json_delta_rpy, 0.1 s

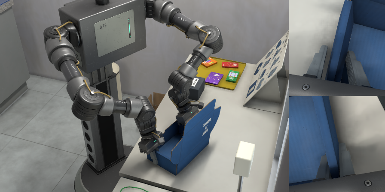R 538 -120 22, 28 5 -96, 17 -98 0, 9. L 534 118 37, 44 9 -89, 19 -98 0, 34. Base. Camera 1460 -878 1252, -64 49 -59, 63 77 -4

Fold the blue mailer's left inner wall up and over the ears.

{"right": {"grip": 0.00}, "left": {"position": {"x": -0.7, "y": -2.1, "z": -3.3}, "rotation": {"roll": -0.3, "pitch": 1.9, "yaw": 0.1}, "grip": 0.34}}
